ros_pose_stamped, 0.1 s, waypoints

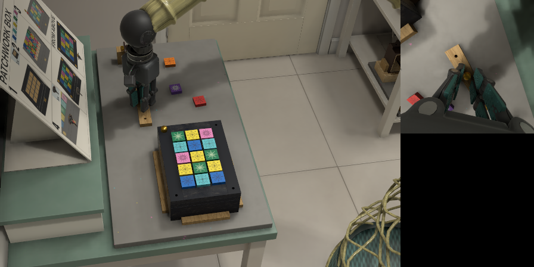R 892 -51 853, 0 0 -100, 90 -44 0, 23. Camera 612 1012 1916, 8 -67 -74, -99 -15 3
pose: {position: {x: 0.8916, y: -0.0514, z: 0.8534}, orientation: {x: 0.848, y: 0.530, z: -0.002, w: 0.000}}
gripper: {position: 0.0230}

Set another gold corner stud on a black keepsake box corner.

pose: {position: {x: 0.8915, y: -0.0504, z: 0.8498}, orientation: {x: 0.848, y: 0.530, z: 0.002, w: 0.000}}
